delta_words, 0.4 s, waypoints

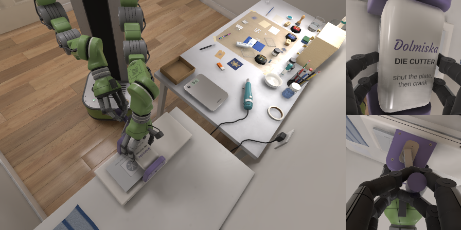R -117 600 325, 41 59 -69, 61 39 69, 0, tips 19 6 141, 18 13 148, -18 -3 141, -18 -11 148. L -43 666 232, -6 92 -38, -58 -34 -74, 73, tips 19 48 145, 18 -41 144, -18 -43 147, -18 39 147. Camera 771, 12 86 50, 99 -14 0

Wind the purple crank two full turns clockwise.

R left 1 down 1 near 1 tipnear 1t500499500i500500501m500501500r500499500 L left 3 up 4 away 4 cw 5 tipleft 1 close 12t500501500i500500501m500499500r500501500
